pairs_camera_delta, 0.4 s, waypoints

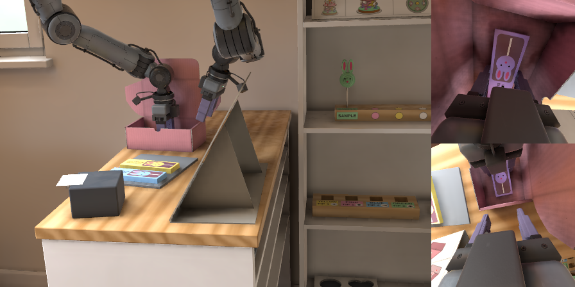R -34 -90 1853, -32 87 37, 30 -28 91, 60. L -158 -13 1925, 5 96 28, -28 28 -92, 54. Base. Camera 534, -5 -96 -28

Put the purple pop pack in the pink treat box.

R: position x=+0 y=+0 z=+0 | L: position x=+0 y=+0 z=+0 grip=+11
